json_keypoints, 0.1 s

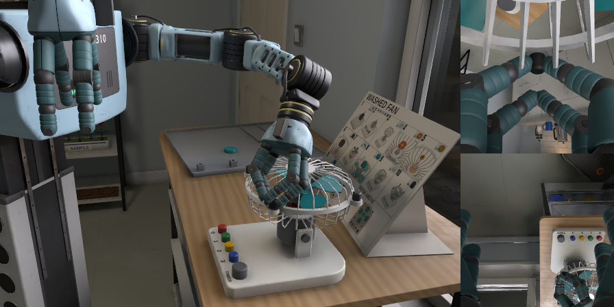R 341 -292 371, 0 0 -100, -57 82 0, 112, tips 19 -66 131, 19 66 131, -19 66 131, -19 -66 131. L 526 -66 185, -9 -57 -81, 98 -20 3, 6, tips 18 11 129, 19 -11 130, -19 -5 130, -19 5 129. Base. Camera 676 -653 483, -34 88 -34, 93 36 1
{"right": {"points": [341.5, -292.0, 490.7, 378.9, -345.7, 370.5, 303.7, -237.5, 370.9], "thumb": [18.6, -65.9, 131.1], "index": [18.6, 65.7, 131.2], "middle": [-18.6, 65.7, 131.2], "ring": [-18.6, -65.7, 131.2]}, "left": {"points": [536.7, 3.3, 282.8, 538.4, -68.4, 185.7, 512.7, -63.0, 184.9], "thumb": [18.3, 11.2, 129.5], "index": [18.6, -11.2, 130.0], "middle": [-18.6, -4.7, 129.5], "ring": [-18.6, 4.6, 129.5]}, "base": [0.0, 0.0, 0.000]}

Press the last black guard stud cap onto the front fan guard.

{"right": {"points": [342.5, -292.3, 490.5, 379.7, -345.9, 370.2, 304.6, -237.7, 370.8]}, "left": {"points": [536.8, 2.5, 281.4, 534.9, -68.3, 184.0, 515.3, -64.2, 183.5], "thumb": [18.6, -14.4, 114.4], "index": [18.6, 27.3, 101.1], "middle": [-18.6, 30.8, 99.7], "ring": [-18.6, -30.8, 99.7]}, "base": [-0.1, 0.1, 0.000]}
